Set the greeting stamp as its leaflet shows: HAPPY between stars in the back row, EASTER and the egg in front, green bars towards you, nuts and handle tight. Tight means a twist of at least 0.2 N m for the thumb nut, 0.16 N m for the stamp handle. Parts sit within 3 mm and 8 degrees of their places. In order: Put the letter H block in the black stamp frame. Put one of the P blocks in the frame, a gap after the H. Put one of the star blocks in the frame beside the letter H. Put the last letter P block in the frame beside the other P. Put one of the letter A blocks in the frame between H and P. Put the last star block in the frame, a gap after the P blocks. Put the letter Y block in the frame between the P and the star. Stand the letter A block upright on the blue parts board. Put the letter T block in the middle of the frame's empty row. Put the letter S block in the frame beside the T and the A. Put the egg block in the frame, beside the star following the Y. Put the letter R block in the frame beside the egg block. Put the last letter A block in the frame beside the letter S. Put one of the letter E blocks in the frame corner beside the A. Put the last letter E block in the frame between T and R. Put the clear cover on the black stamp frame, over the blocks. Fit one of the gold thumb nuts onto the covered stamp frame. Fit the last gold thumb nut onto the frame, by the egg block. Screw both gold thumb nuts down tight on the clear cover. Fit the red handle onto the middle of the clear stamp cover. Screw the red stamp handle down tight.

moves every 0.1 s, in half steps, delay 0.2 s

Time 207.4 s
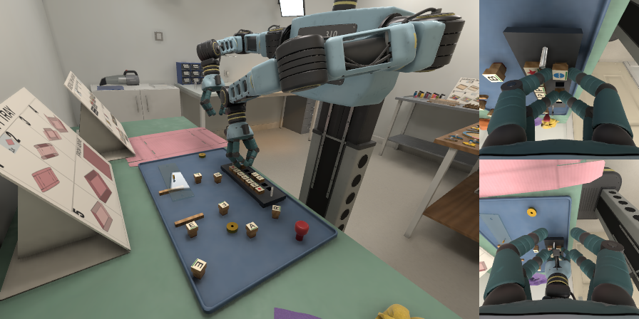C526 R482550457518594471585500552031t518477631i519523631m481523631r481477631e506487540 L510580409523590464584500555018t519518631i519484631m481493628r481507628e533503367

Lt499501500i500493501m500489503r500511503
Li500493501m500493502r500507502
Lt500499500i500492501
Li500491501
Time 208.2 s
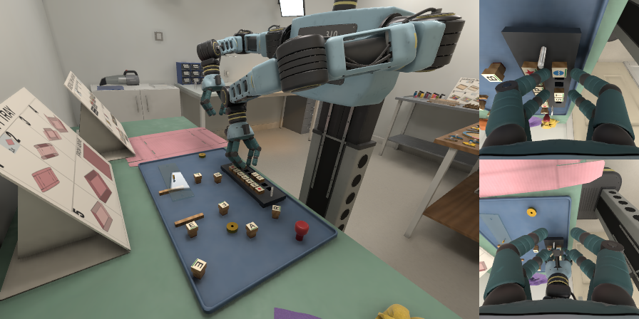C526 R482550457518594471585500552031t518477631i519523631m481523631r481477631e506487540 L510580409523591464584500554026t519523631i519480630m481478631r481522631e533503367

L500432498
L504404496500496500500i500493501
L513384488500486500500i500502500
R506498497 L523378475500468500500i500506499e508434449
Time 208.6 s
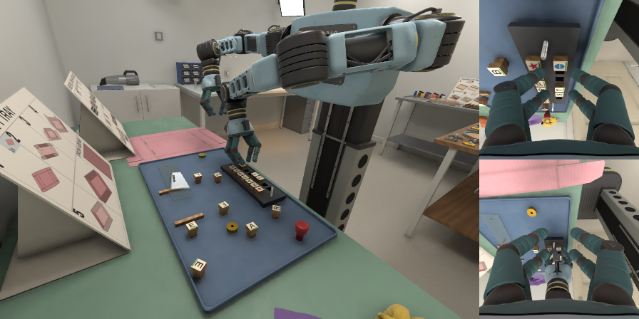C526 R482550457518594471585500552031t518477631i519523631m481523631r481477631e506487540 L510575409523591465584500555034t519523631i519472632m481477631r481523631e532500365

R510498483500504500500e496496498 L544390449502436500500e523432417
R518498462500508500500e475508489 L563410422502402500500e545442380
R534500426500514500500 L579440402502374502500
R550498392498522500500 L588466391502358502500
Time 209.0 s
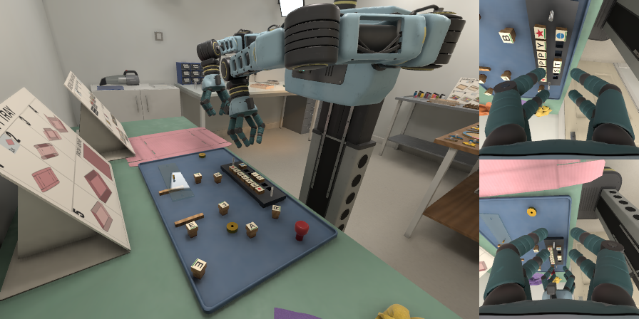C526 R482550456518594470586500552031t518477631i519523631m481523631r481477631e506487540 L513557406527591469575500566032t519523631i519475632m481477631r481523631e533490357

R563498364498528498500e397526423 L590484387500350500500
R571498351496532498500e385528394 L590494387500346500500e667510346
R575498344494534499500e380524371 L588496389500346500500
R576498342494534499500e387528342 L588500387500346500500
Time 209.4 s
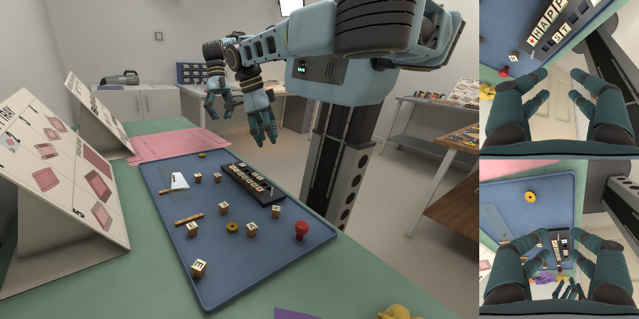C526 R488550442515594469590500543031t518477631i519523631m481523631r481477631e495490533 L525550391538592495514500599031t519523631i519476632m481477631r481523631e548486332

R578498340494534499500e399528322 L583498386498346500500
R578496340494534499500 L581500384498346500500
R578498340494534501500 L577500384498346498500
R578496340494534501500 L575500383498346498500
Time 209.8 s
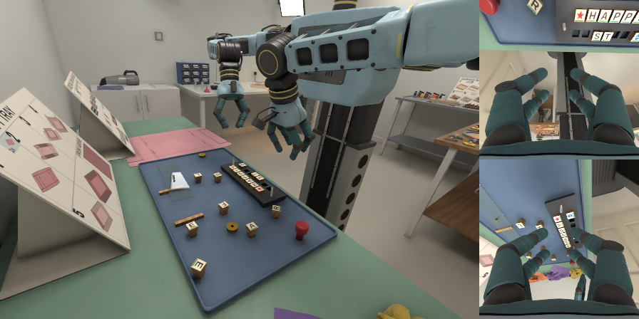C526 R499550417510593465597500526030t518477631i519523631m481523631r481477631e477494511 L538550373528593524436499577031t519523631i519476632m481477631r481523631e581487312

R576498340492536501500e494524295 L573500383498350498500
R576498342492536501500e519518300 L567500386496358498500
R574502342492536501500e540516310 L555500405496384498500
R575510344494534501500e560518322 L542500431498416496500
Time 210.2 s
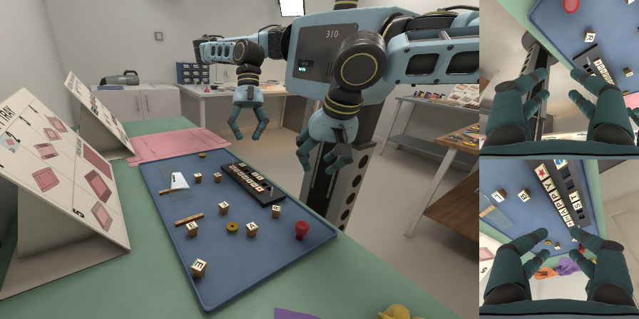C526 R511550391503593462600500507030t518477631i519523631m481523631r481477631e470499478 L549550355501593536400499503031t519523631i519476632m481477631r481523631e621489313

R568530355494532501500e571520345 L526500461498450498500
R560550372494528501500 L512500481
R546572408494520501500
R530584442494512501500
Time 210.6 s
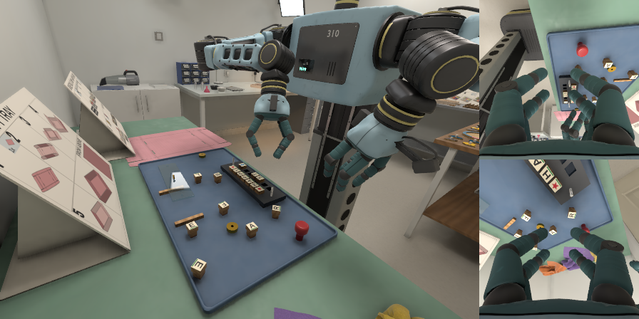C526 R522552367495592461599500489030t518477631i519523631m481523631r481477631e477502449 L556550342483594530412500452031t519523631i519476632m481477631r481523631e641490324

R515590472
R505588491
R500574500498502502500
R498558504
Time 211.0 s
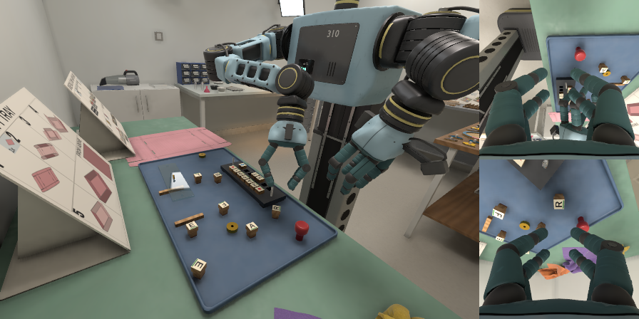C526 R528564354492591459598500480030t518477631i519523631m481523631r481477631e486508437 L556550341482594529414500448031t519523631i519476632m481477631r481523631e642490325

R500534504
R500518504
hold
hold
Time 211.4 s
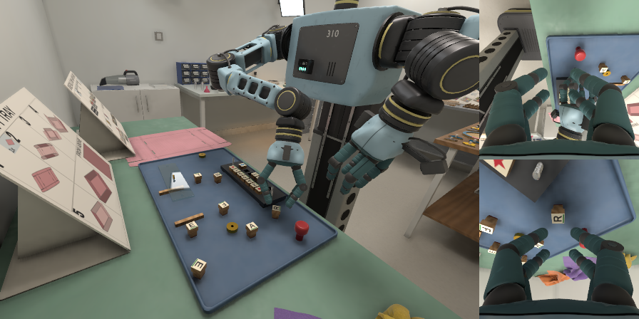C526 R528574354491591459598500479030t518477631i519523631m481523631r481477631e489512437 L556550341482594529414500448031t519523631i519476632m481477631r481523631e642490325

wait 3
L500498504
R498498504 L499498506
hold
R498498504
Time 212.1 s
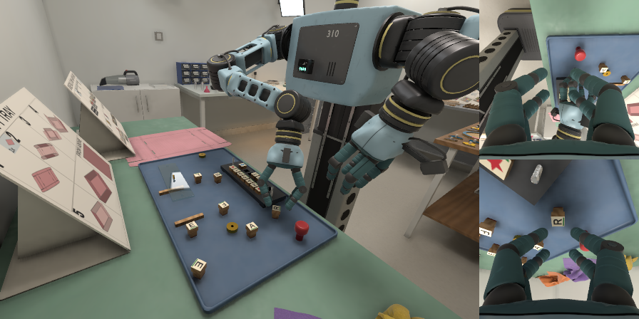C526 R528575354491591459598501479030t518477631i519523631m481523631r481477631e489513437 L556550341482594529414500448031t519523631i519476632m481477631r481523631e642490325

hold
hold
R500506502500498500500
R500514502
R500522502
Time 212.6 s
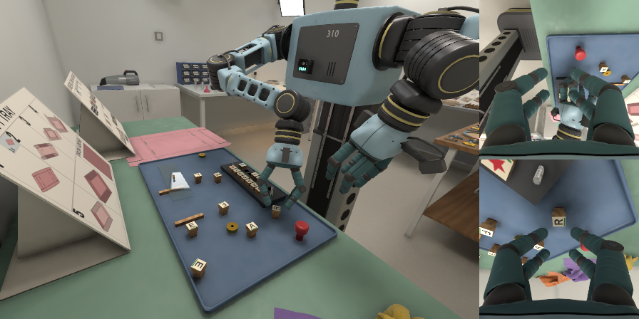C526 R528575354491591459598501479030t518477631i519523631m481523631r481477631e488513438 L556550341482594529414500448031t519523631i519476632m481477631r481523631e642490325

R500526504
R500526504
R500524504
hold
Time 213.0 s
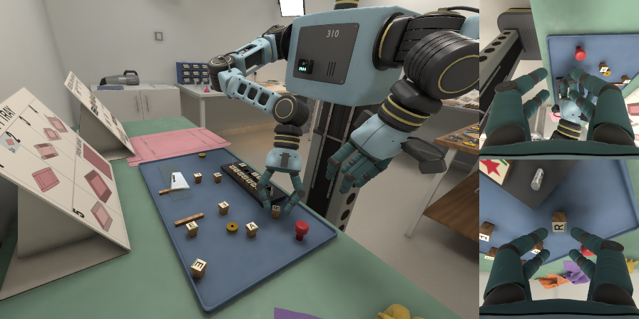C526 R528579354491591459598501480030t518477631i519523631m481523631r481477631e489514438 L556550341482594529414500448031t519523631i519476632m481477631r481523631e642490325

hold
hold
hold
Rt500505500i500494500m500495500r500505500
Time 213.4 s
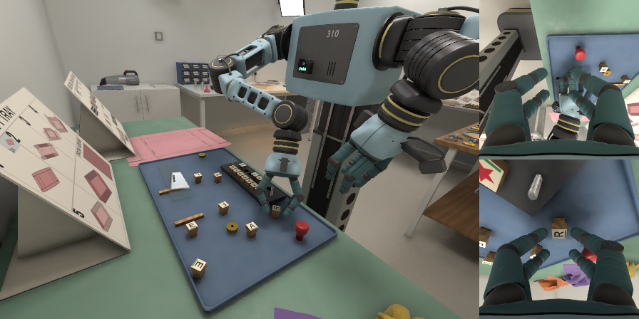C526 R528581354491591459598500480030t518477631i519523631m481523631r481477631e490516438 L556550341482594529414500448031t519523631i519476632m481477631r481523631e642490325

Rt500510500i500490500m500490500
R500500502t500504500i500495500r500505500
Rt500504500i500495500m500496500r500505500
Rt500499500i500500499m500497500r500505500
Rt500506498i500491497m500493498r500508497
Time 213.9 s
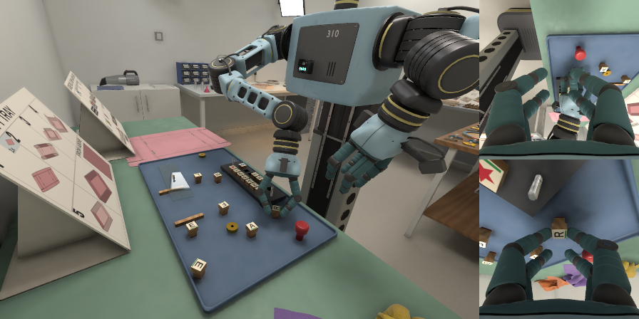C526 R528581354491591459598500480019t518483631i519518631m481515631r481482631e490516438 L556550341482594529414500448031t519523631i519476632m481477631r481523631e642490325

Rt500516493i500476488m500478489r500522489
Rt500525487i500464479m500468479r500532479
Rm500473482r500527482
Rt500522489i500466480m500478486r500522486
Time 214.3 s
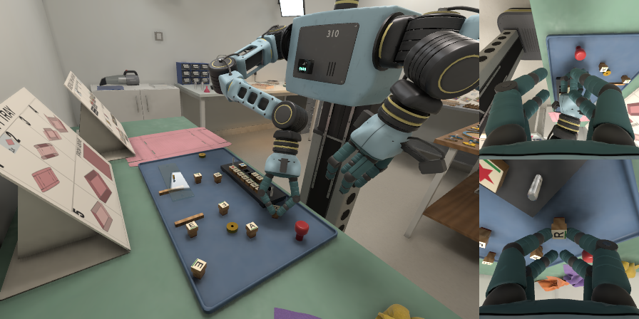C526 R528581354491591459598500480015t518485630i519516630m481505627r481494627e490516438 L556550341482594529414500448031t519523631i519476632m481477631r481523631e642490325

Rt500521490
Rr500521487
Ri500466481
hold
Ri500467481m500479487
hold
R500496502m500480487
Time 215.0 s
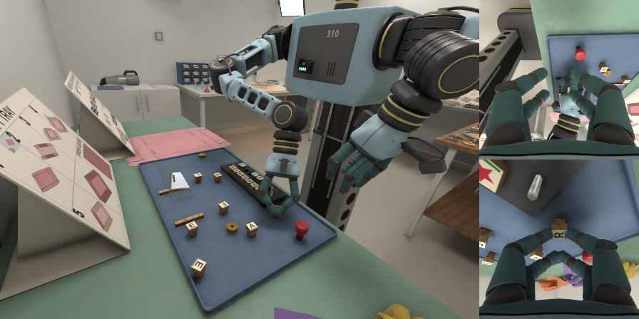C526 R528581354491591459598500480014t518486630i519515631m481504627r481494627e490516438 L556550341482594529414500448031t519523631i519476632m481477631r481523631e642490325

R500484502
R500466504t500520491i500468482r500520488
R499444508498498500500e482470502
R496430519500492500500
R487432548500480500500
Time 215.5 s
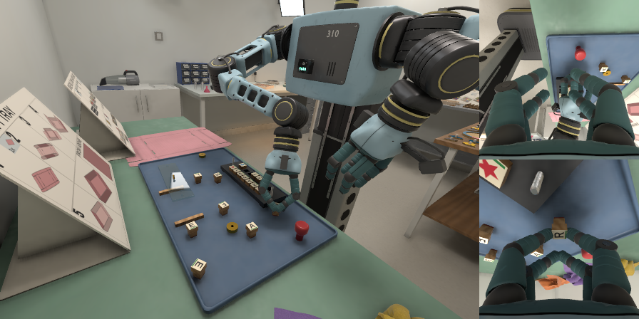C526 R528578354491591459598500480014t518486630i519515631m481504627r481494627e489515438 L556550341482594529414500448031t519523631i519476632m481477631r481523631e642490325

R477444581500464500500m500481488
R466464621500448498500
R459482648500436498500e423462650
R455492666502428500500t500519492i500469483r500519489e433456669
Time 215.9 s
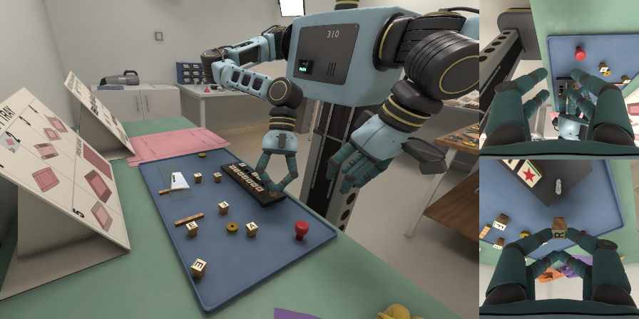C526 R525568361496590458600501491014t518486630i519515630m481504627r481494627e483509443 L556550341482594529414500448031t519523631i519476632m481477631r481523631e642491325

R453498670502426500500e450452681
R457502664502428500500e472458676
R463510647502436498500m500482489e490462658
R472524610502452498500t500518492i500470484r500518490
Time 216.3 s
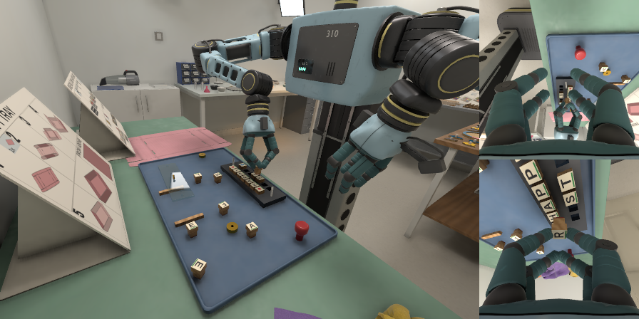C526 R518567387511591459596501529014t518486630i519515631m481504627r481494627e471503468 L556550341482594529414499448031t519523631i519476632m481477631r481523631e642490325

R482538573502468498500i500471484m500483490r500517490 L500498502
R492542539i500471485m500484490
R496540519
R499526508
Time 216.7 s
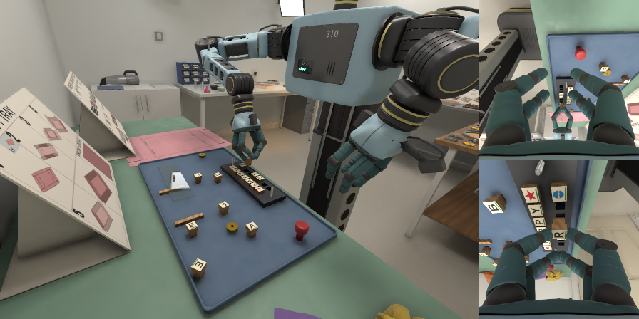C526 R514571403522590464585500552014t518486630i519515630m481504627r481494627e470499489 L556550341482594529414499448031t519523631i519476632m481477631r481523631e642490325

Rt500517493i500472486m500484491r500516491
hold
hold
hold
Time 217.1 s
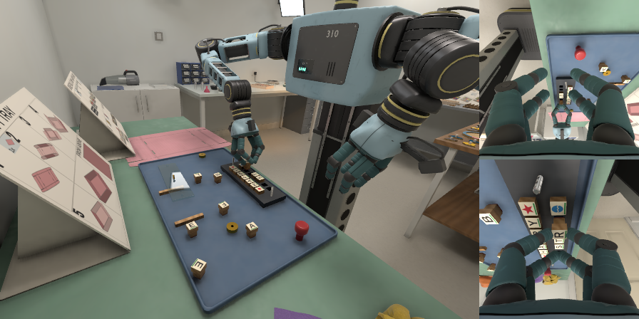C526 R513575405523591465584499554014t518486630i519516631m481504627r481494627e471501490 L556550341482594529414500448031t519523631i519476632m481477631r481523631e642490325

R500502502
R500504502i500473486m500485491r500515492
R500508502
R500512502
R500516502
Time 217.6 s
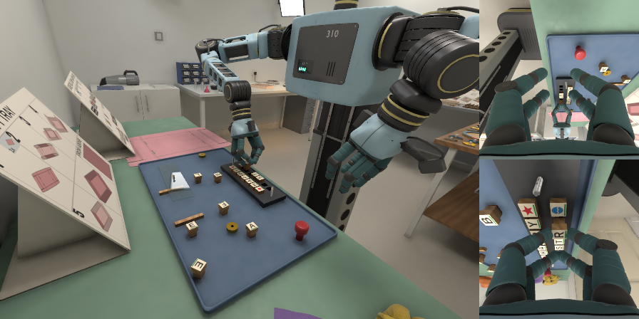C526 R513576405523591465584499554014t518486630i519516631m481505627r481494627e471501490 L556550341482594529414500448031t519523631i519476632m481477631r481523631e642490325

R500518502
R500516502
R500514502
hold
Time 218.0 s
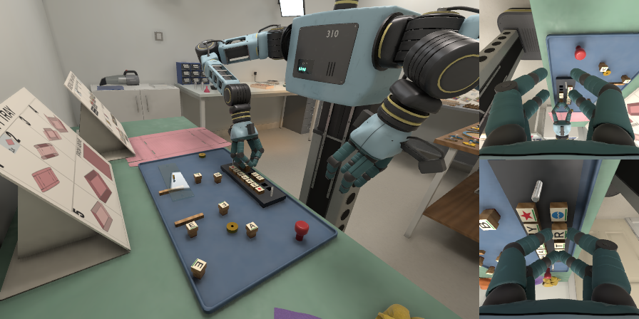C526 R513578405523591465584499554014t518486630i519516631m481505627r481494627e471502490 L556550341482594529414500448031t519523631i519476632m481477631r481523631e642490325

hold
hold
hold
R500500502t500508497i500486494m500493496r500508496 L488498503502512500500
Rt501500500i500501500m500499500r500499500 L472498505502530500500
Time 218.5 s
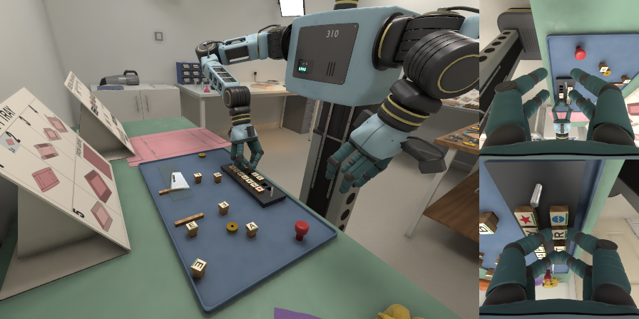C526 R513580405523591465584499554014t518486630i519516631m481505627r481494627e471503490 L556550341482594529414500448031t519523631i519476632m481477631r481523631e642490325

R500502502t500498500i500502500m500502500r500498500 L443498509504564500500
Rt500496500i500504500m500504500r500496500 L417500512504594502500
Rt500493500i500506500m500511501r500491501 L395498512506618501500
R500496502t500492500i500506500m500513502r500489502e500500502 L381500512506632501500e284486444
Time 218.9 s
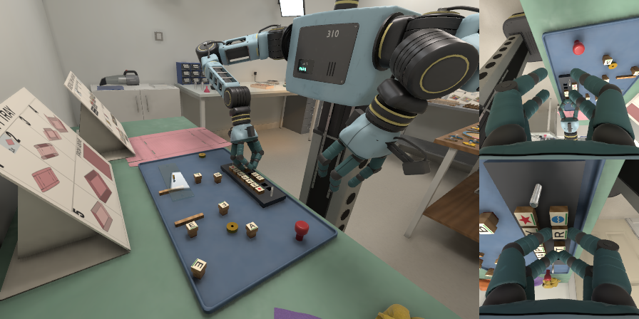C526 R513580405523591465584500554019t519484630i519518631m481506628r481492628e471503489 L551550342489594533406501467031t519523631i519476632m481477631r481523631e636490320

R500482502t500495501i500503500m500512503r500489503e496486502 L375504512508640499500e269488472
R500462502t500495501m500509502r500492502 L372512511506640499500e269496501
R500434502t500496501m500505502r500495502 L380530510506630497500e288504527
R499412506m500503501 L396550508504614500500
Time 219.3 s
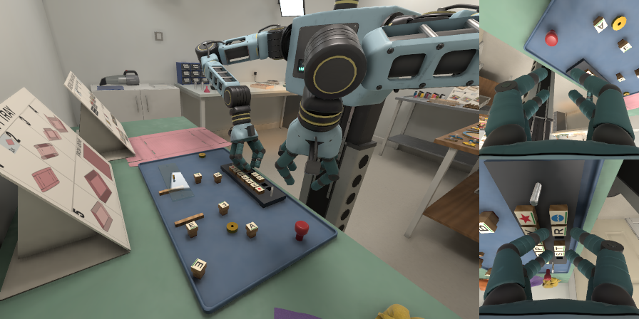C526 R513579405523591465584499554029t519478630i519523631m481518630r481481630e471503490 L533551343515592536407501537031t519523631i519476632m481477631r481523631e604488310

R487398524500500502500t500500501m500502501 L426572507504584500500
R471400544502500504500t500501500r500499500 L456584503500554500500
R444420577504502504500 L480590502
R419444604508502503500 L494586499
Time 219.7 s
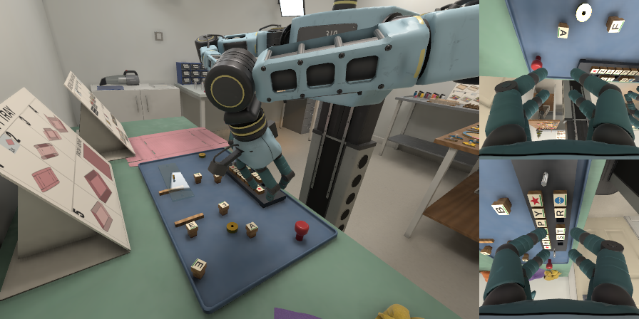C526 R511565406522591465585500553032t519476631i519523631m481522631r481478631e471497492 L517559343536590525444500583031t519523631i519476632m481477631r481523631e573490315

R405470622510502503500 L500572500
R402486624511502505500 L502554500498500502500
R418496606 L502534500
R441500579506500503500
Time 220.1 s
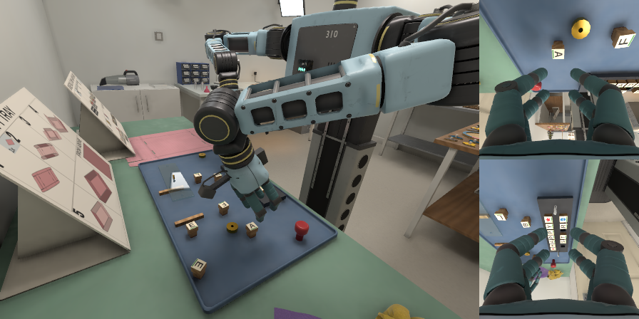C526 R499557422520592468585500552031t519477631i519523631m481523631r481477631e477491511 L516572343538590521450500587031t519523631i519476632m481477631r481523631e566496318

R465500548
R483500524
hold
hold
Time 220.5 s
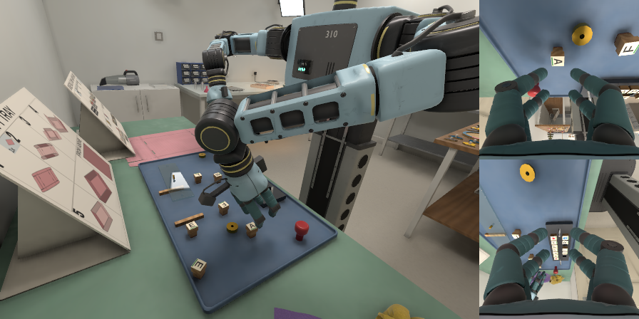C526 R489556434518594470585500552031t519477631i519523631m481523631r481477631e486491525 L516575343537590521450500587031t519523631i519476632m481477631r481523631e566498319

hold
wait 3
R504500500 L504500498
R504500498
hold
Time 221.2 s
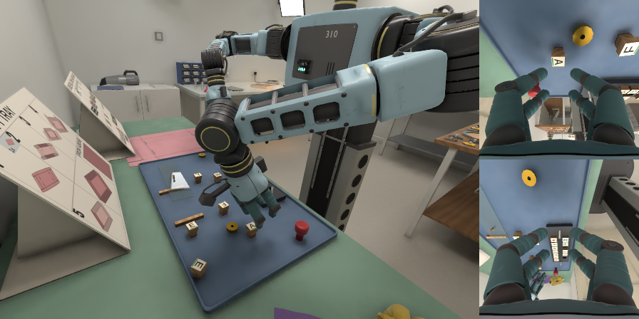C526 R489556434518594471585500552031t519477631i519523631m481523631r481477631e487490525 L516575343537591521450500587031t519523631i519476632m481477631r481523631e566498319

hold
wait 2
L502506502500498500500
L502514502500496500500
L502522502
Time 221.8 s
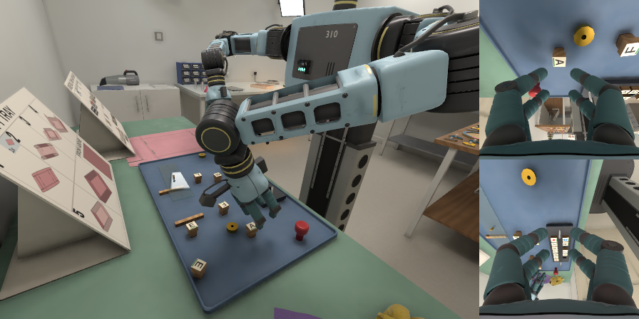C526 R489557434518594471585500552031t519477631i519523631m481523631r481477631e486491525 L516575343537591521450500587031t519523631i519476632m481477631r481523631e566498319

L502528500500496502500
L502528500
L504524500
L502514500500500500500
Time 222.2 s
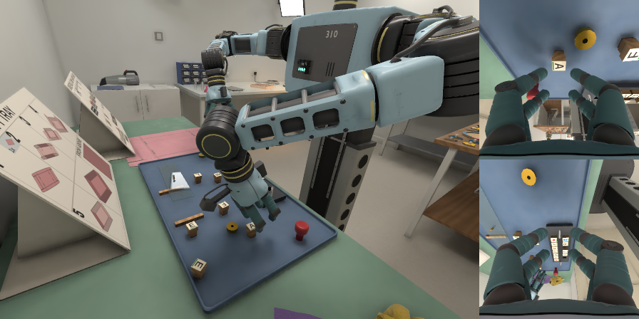C526 R489557434518594471585500552031t519477631i519523631m481523631r481477631e486491525 L516578343537590522449500586031t519523631i519476632m481477631r481523631e566500319

hold
L502502502
hold
hold
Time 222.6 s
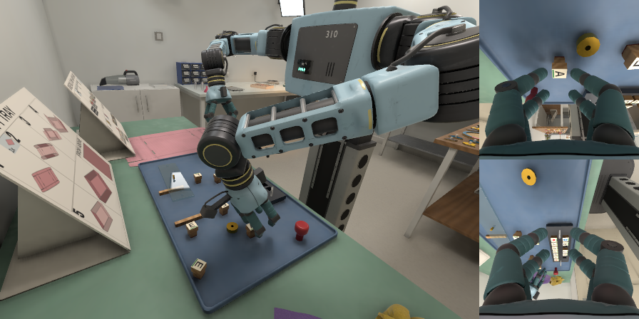C526 R489557434518594471585500552031t519477631i519523631m481523631r481477631e486491525 L516581343536590522448500586031t519523631i519476632m481477631r481523631e566501320

hold
L502500500t500494500i500506500m500505500r500495500
Lt500490500
Lt500495500i500506500m500505500r500495500
Lt500495500i500506500m500505500r500495500
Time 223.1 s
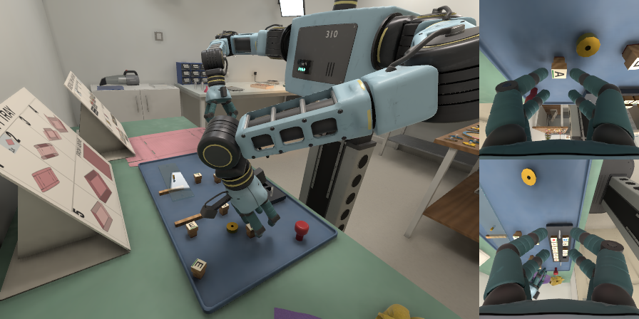C526 R489557434518594471585500552031t519477631i519523631m481523631r481477631e486491525 L516581343536590522448500586026t519520631i519478632m481479631r481521631e566501320

Lt500499500i500503500m500505500r500495500
Lt500499500i500502499m500501500r500499500
Lt500490496i500517493m500514494r500486494
Lt500481491i500530484m500526486r500474486
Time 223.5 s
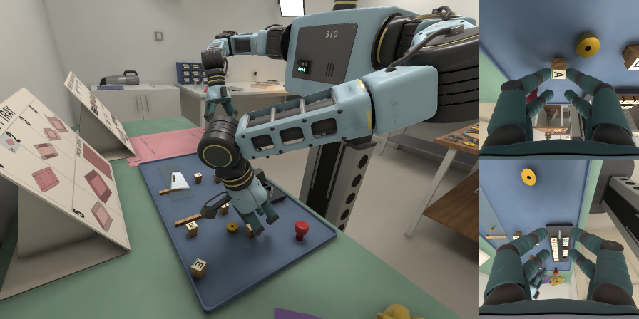C526 R489557434518594471585500552031t519477631i519523631m481523631r481477631e486491525 L516581343536590522448500586017t519516631i519482632m481485631r481516631e566501320

Lt500478489i500533482m500528483r500471483
Lt500481490i500530484m500518489r500482489
Lt500481492m500516491r500483491
Lt500482492i500529485r500484491
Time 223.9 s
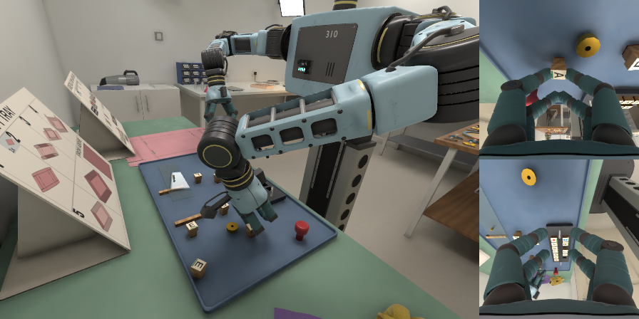C526 R489557434518594471585500552031t519477631i519523631m481523631r481477631e486491525 L516581343536590522448500586013t519514630i519484631m481495626r481505627e566501320

Lm500515492
Li500528486r500485492
Lt500483492m500515492
Lt500483493i500527487m500514493
L502498500r500486493
L502484500
L502466502
L503442506500494500500t500484493i500526488m500513493r500487493
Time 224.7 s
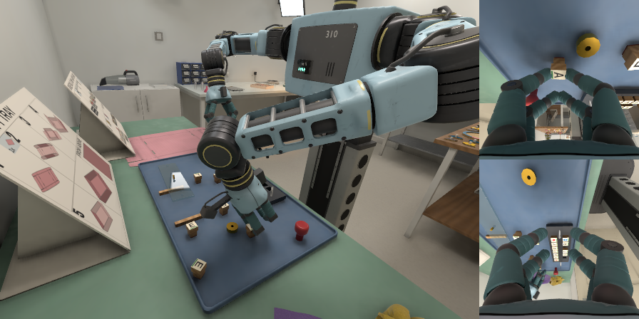C526 R489557434518594471585500552031t519477631i519523631m481523631r481477631e486491525 L516581343536590522448500586014t519514630i519484631m481494627r481505627e566501320

L506428517500484500500i500525488m500512493r500488493
L511432547500456500500t500485494i500524489m500511494r500488494
L517444581500426500500r500489494e544478477
L523466614500394500500t500486494e559484473
